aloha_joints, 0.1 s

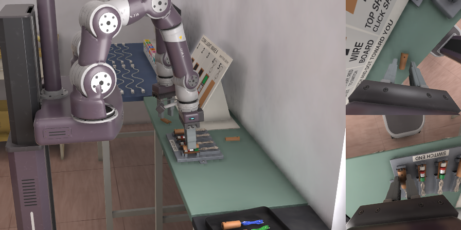R joints -22 11 53 97 -6 14 27, 366 -74 52, 8 0 -100, 0 100 0, 19. L joints 15 35 18 124 5 4 94, 342 261 33, 0 -1 -100, -91 -40 0, 34. Torso joints 703. Base. Camera 34 -1517 722, 17 92 -36, 98 -18 0
[0.255, 0.611, 0.307, 2.161, 0.092, 0.064, 1.640, 0.36, -0.377, 0.193, 0.922, 1.700, -0.109, 0.248, 0.479, 0.20, 0.703, 0.000, 0.000, 0.000]

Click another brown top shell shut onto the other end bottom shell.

[0.255, 0.612, 0.307, 2.160, 0.092, 0.065, 1.639, 0.36, -0.380, 0.203, 0.925, 1.688, -0.135, 0.253, 0.498, 0.17, 0.703, 0.000, 0.000, 0.000]
